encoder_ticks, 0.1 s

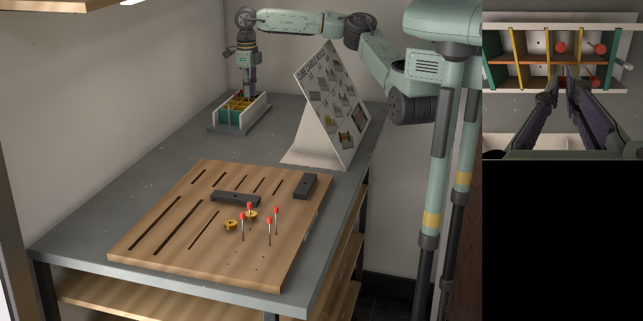R joints 46 111 -91 75 -70 95 15, 811 -69 96, -1 0 -100, 25 -97 0, 9. Torso joints 616. Base. Camera -237 1438 690, 53 -74 -42, -82 -57 -3
2570,3305,1017,2901,1253,3130,2224,9,616,0,0,2048

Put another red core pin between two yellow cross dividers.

2571,3302,1015,2904,1251,3126,2226,0,616,0,0,2048
